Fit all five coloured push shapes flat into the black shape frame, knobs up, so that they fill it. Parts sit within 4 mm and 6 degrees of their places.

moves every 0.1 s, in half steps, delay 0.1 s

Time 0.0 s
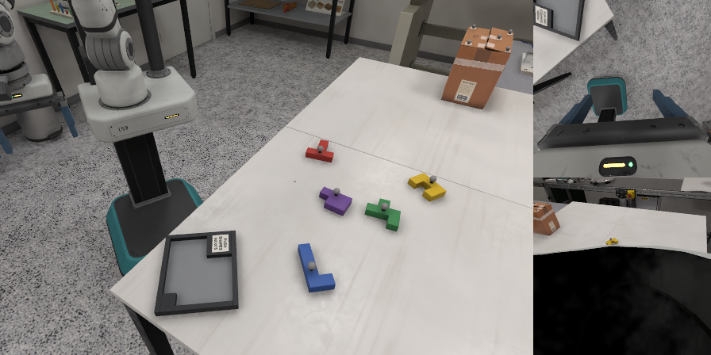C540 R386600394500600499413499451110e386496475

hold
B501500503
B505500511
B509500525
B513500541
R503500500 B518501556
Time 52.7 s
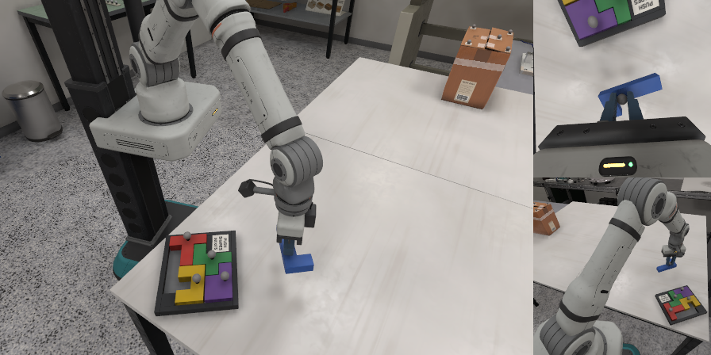C540 R510643359500600500513500599017e470528420

R369498498502502501500
R368500497
R369500495499504502500
R369500495
R369502495502502501500
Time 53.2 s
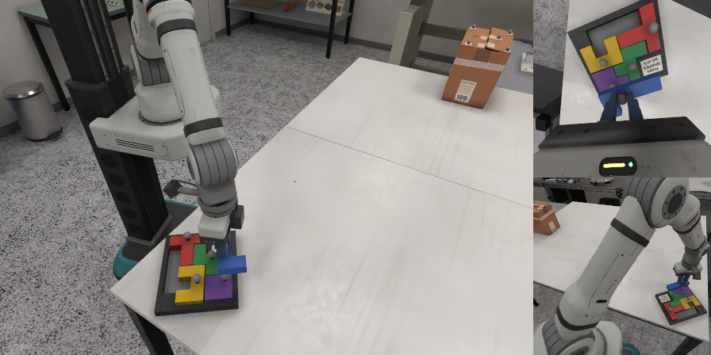C540 R476643358500600500515500599017e452519419

R374508497502502501500
R395528496
R422546499
R457554497
R486546498
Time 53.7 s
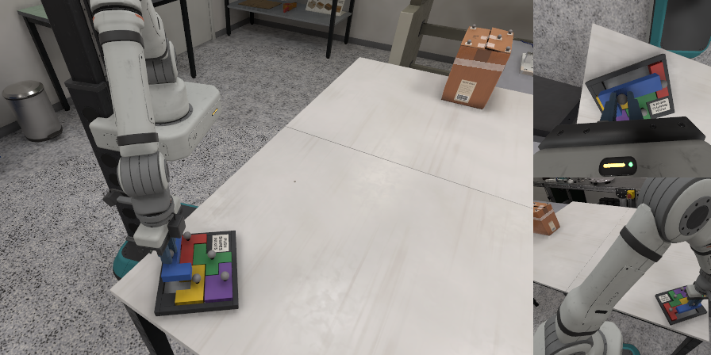C540 R449650357499600501516499599017e438518416

R498524499499502502500
hold
R500498500500500500500
hold
hold
R500500500
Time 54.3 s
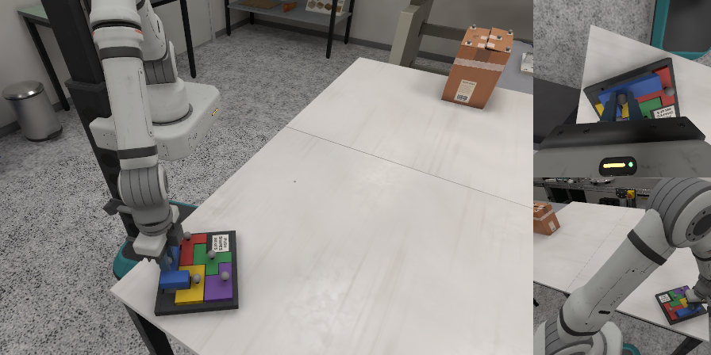C540 R448654357499600501517500599017e438521412

R500502500
R500506500498500499500
R500508500
R499510502
R500510500
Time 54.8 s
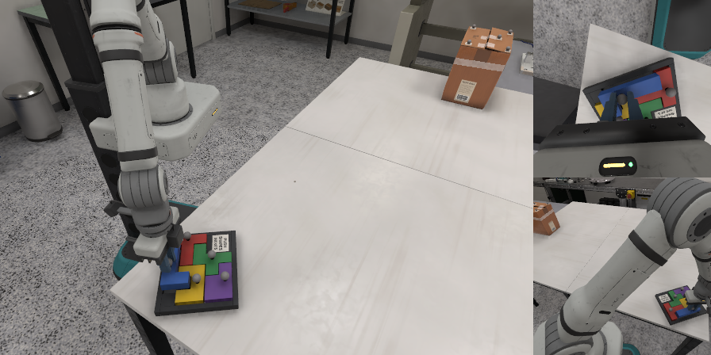C540 R448656357499600500517500599017e438522412

R500512500
R500512500
R500512500
R500510500
R500510500
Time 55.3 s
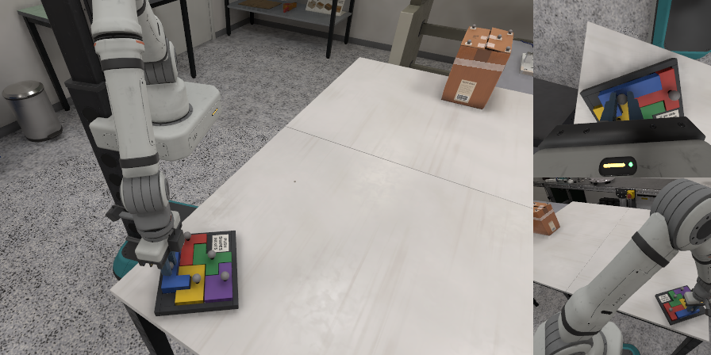C540 R448659357499600500517500599017e438524410

R500510500
R500510500
R500506500
hold
R500500500
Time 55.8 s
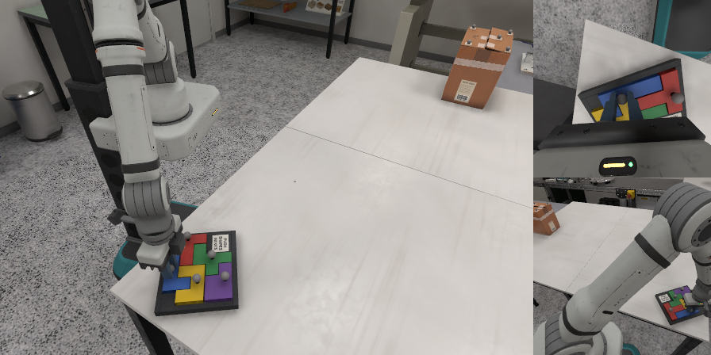C540 R448661357500600500517500599017e439525408

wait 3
R500500500500500500515
R500500500500500500511
hold
hold
R500488500
R500468500
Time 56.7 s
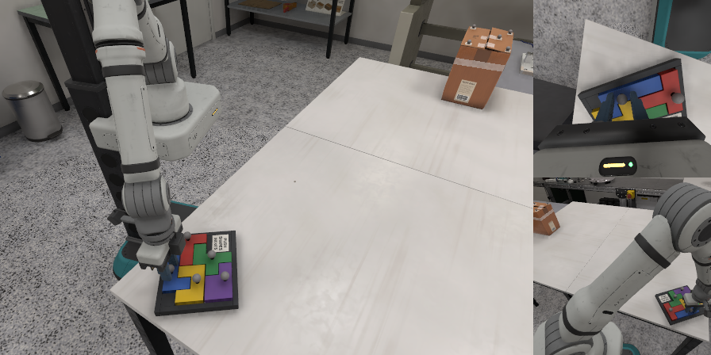C540 R448661357499600500517500599028e439525408

R498442511500500500505
R495418527
R491410550
R486422575
R483444581
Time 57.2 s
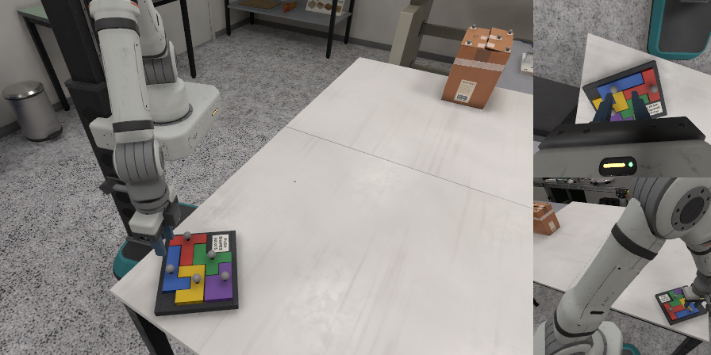C540 R447643364500600500517501599033e436514420

R486462565
R492480540
hold
R499498504
hold
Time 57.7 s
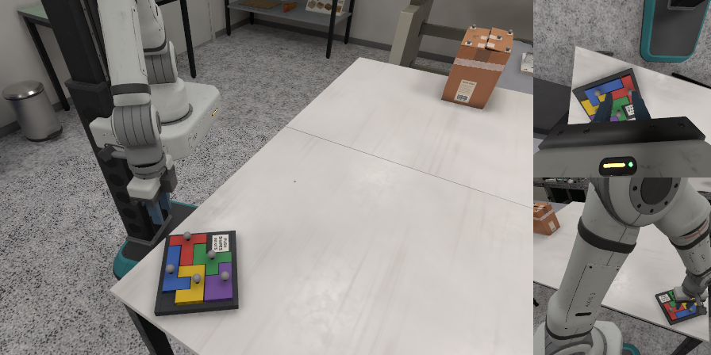C540 R444637376500600500517500599033e434505433

hold
hold
hold
hold
hold
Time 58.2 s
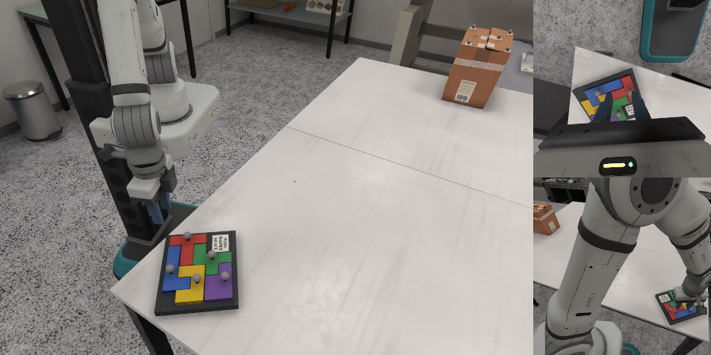C540 R444636376499600500517500599033e434505433

hold
hold
hold
hold
hold
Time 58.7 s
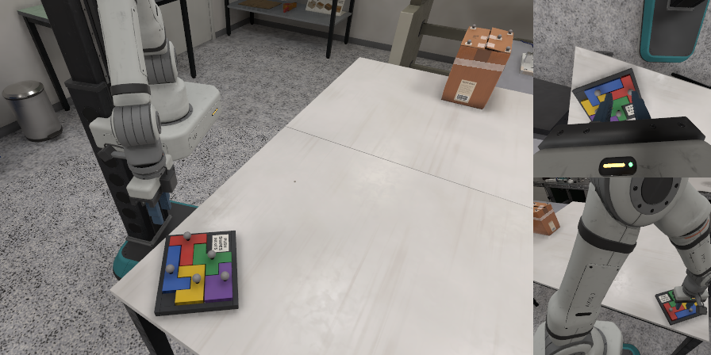C540 R444636376499600500517500599033e434505433

done
